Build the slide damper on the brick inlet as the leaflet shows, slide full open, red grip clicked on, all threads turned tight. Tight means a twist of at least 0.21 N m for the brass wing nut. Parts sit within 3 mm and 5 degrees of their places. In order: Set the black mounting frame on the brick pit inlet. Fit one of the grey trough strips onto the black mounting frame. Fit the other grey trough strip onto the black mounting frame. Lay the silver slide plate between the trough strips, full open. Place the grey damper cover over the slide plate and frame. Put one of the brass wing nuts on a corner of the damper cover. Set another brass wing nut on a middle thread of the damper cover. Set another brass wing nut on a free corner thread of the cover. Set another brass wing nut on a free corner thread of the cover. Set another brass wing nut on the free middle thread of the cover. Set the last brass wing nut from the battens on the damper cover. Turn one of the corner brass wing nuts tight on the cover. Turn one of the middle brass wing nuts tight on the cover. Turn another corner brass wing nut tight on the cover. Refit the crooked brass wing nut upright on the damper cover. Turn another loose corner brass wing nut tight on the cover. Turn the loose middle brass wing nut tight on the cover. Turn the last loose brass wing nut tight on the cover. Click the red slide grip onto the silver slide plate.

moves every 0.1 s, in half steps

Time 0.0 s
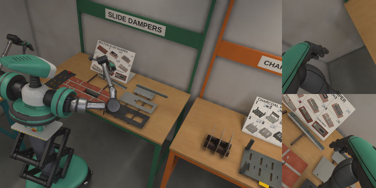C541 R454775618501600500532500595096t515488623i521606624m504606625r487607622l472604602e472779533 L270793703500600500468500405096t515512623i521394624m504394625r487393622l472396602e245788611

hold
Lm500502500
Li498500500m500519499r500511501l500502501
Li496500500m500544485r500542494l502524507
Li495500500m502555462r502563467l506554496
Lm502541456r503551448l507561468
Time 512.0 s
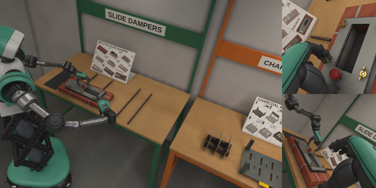C541 R447792542470577557465436568096t515492624i521602625m504603625r487603621l473598605e395762476 L399826644500600500407500463052t515485624i524418625m506418625r490460566l479461560e293786658

L497528501t500497500i500505500
L498516499t500497500i500505500m500505500
Lt501488498i500506499m500505499l500500499
L500500500t502470492i499517497m499513496r500499498l501500497
Lt500499500i500502500m500502500r500499500l501500500
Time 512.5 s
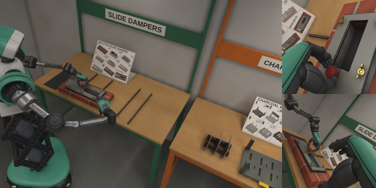C541 R447792542470577557465436568096t515492624i521602625m504603625r487603621l473598605e395762476 L398829644500600500407500464021t516469622i523434624m506433623r490460565l479461558e292787657

Li500497501r500500501
L503500503t498511502
hold
L500502500t500496500i500505500m500504500
Lt500495500i500505500
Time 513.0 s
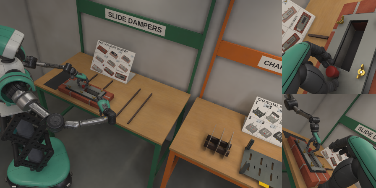C541 R447792542470577557465436568096t515492624i521602625m504603625r487603621l473598605e395762476 L399830644500600500407500463031t515477624i523430625m506430625r490460566l479461560e293787657

Li500505500m500504500
Lt500496500i500505500m500504500
Li500505500m500504500
Lt500497500i500505500m500504500
Lt500497500i500500499m500504500
Lt500501500m500504500
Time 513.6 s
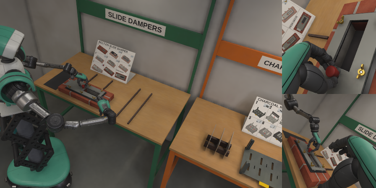C541 R447792542470577557465436568096t515492624i521602625m504603625r487603621l473598605e395762476 L398830644500600500407500463021t515472624i524435625m506437625r490460566l479461560e293787657

Lt500501500i500502500m500499500
Lt501492498i499506499m500503498r500500499l500500499
Lt501484496i499509498m500506497r500500497l500500497
Lt501486497
Lt501485496i499509498m499506498r500500497l501500497
Lr500500497l501499497
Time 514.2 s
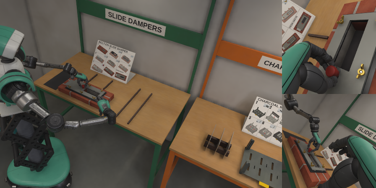C541 R447792542470577557465436568096t515492624i521602625m504603625r487603621l473598605e395762476 L398830644500600500407500463018t515470624i524437626m506438625r490460562l479461556e292787657

Li498509497m500507497
Lt502485495i498510497r500500497l500500498
Lt502484495r500500497l500500498
L498498499t502483495l500500498
L498494499r500499498l500499498
L500492500m499507497
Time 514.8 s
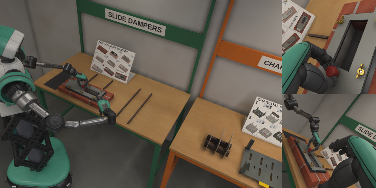C541 R447792542470577557465436568096t515492624i521602625m504603625r487603621l473598605e395762476 L398829644500600500407500463018t515470624i524437626m507438624r490460558l479460552e292787657

L502490501t502482494i499511496r500499499l500499499
Lt502481493m499508497r499499499l500499499
Lt502479493i498512496
L500490500r500499499l500499499
Lr500498499
Lt503477492i498513496m500509496
L500494500
L500500500
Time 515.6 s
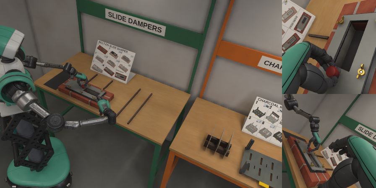C541 R447792542470577557465436568096t515492624i521602625m504603625r487603621l473598605e395762476 L398829644500600500407500463017t515470624i524438626m506439625r490457556l478458551e292787657

L499502502
L497502501
L496502501
hold
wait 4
L496500501
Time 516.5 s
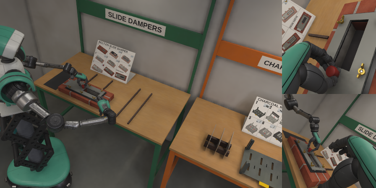C541 R447792542470577557465436568096t515492624i521602625m504603625r487603621l473598605e395762476 L398829644500600500407500463017t515470624i524437626m506439624r490457556l478458551e292787657

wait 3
Lt501488497i499507498m500504499
Lt500501500i500501500m500501500
Li500499500m500499500
Lt500501500i500498500m500498500
Lt500501500i500498500m500498500
Lt500502500i500497500m500497500
Lt500508500i499491500m500491500r500502503l500501503
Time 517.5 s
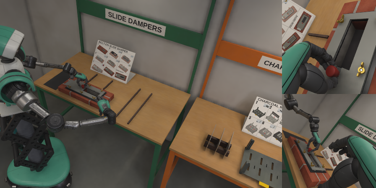C541 R447792542470577557465436568096t515492624i521602625m504603625r487603621l473598605e395762476 L398829645500600500407500463024t515473624i524433626m506435625r490457556l478458551e292787657

Lt500509500i499490499m500489500r500503504
Lr500501505l501502506
Lt500503500i500497500r500501503l500501504
Ll500500503
Lr500500502l500500502
L500490500t500505500i500496500m500495500r500500502
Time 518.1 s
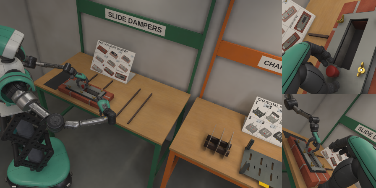C541 R447792542470577557465436568096t515492624i521602625m504603625r487603621l473598605e395762476 L398829645500600500407500463042t515482624i524424626m506425625r490460562l478460557e292787657

L500474500t500508500i500493500m500492500r500500502
L499452497t500505500i500496500m500496500r500500502l501500501
L492428493t500507500i500493500m500493500r500500502
L479414482t500511500i500489500m500490500r500500502
L462410470t500515500i500484500m500485500l500501501
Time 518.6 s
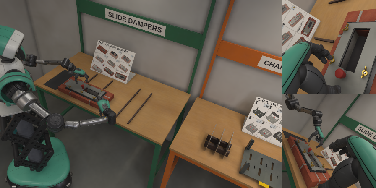C541 R447792542470577557465436568096t515492624i521602625m504603625r487603621l473598605e395762476 L396815643501600500407501463063t515492625i524414626m506414625r490460565l479460559e292784660

L450414461t500517499i500487500m500483500
L447418458499500502500t500515498i500488499m500485500
L454430463i500491498m500490500
L467450474e505488510
L480472485
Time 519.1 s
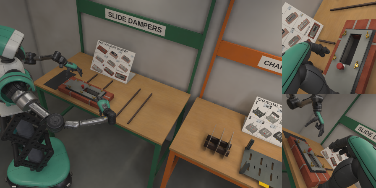C541 R447792542470577557465436568096t515492624i521602625m504603625r487603621l473598605e395762476 L384796633501600500407501463096t515512623i524395624m506394625r490460566l478461560e291781663

L492488493i500499500
hold
hold
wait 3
L502500501
hold
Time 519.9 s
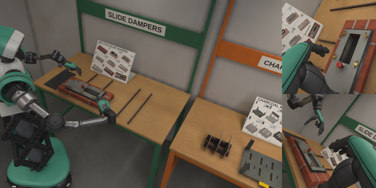C541 R447792542470577557465436568096t515492624i521602625m504603625r487603621l473598605e395762476 L383795633500600500407500463096t515512623i524394624m506394625r490460566l478461560e292780663

hold
L500498500
hold
hold
hold
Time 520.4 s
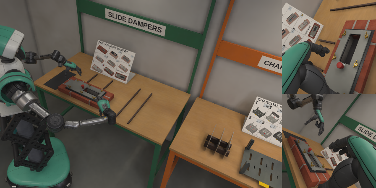C541 R447792542470577557465436568096t515492624i521602625m504603625r487603621l473598605e395762476 L383794633500600500407500463096t515512623i524394624m506394625r490460566l478461560e292780663

hold
hold
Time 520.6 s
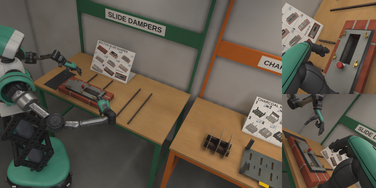C541 R447792542470577557465436568096t515492624i521602625m504603625r487603621l473598605e395762476 L383794633500600500407500463096t515512623i524394624m506394625r490460566l478461560e292780663

hold
hold
hold
hold
hold
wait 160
done
